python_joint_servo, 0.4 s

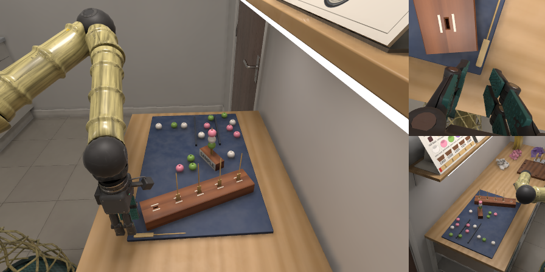R joints 110 11 -87 141 83 -70 100, 167 -611 79, 0 0 -100, -94 -34 0, 35. Torso joints 610. Base. Camera -141 -918 647, 77 23 -59, 29 -96 0
arm.servo_j([1.920, 0.192, -1.513, 2.468, 1.450, -1.227, 1.738])
arm.gripper.move(0.035)
torso.move(0.610)
base.move(0.000, 0.000, 0.000)

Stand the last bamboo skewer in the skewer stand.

arm.servo_j([1.883, 0.226, -1.418, 2.465, 1.551, -1.195, 1.703])
arm.gripper.move(0.028)
